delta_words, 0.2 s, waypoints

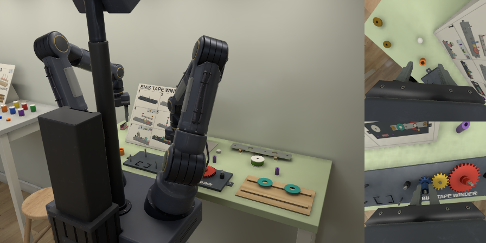R -22 600 1131, 0 100 0, 86 0 -51, 15. L -301 512 1327, 0 100 0, 96 0 28, 61. Base. Camera 663, -1 37 93, 100 2 0

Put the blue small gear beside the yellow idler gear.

R right 0 tipaway 0 close 7 L right 0 B500500500
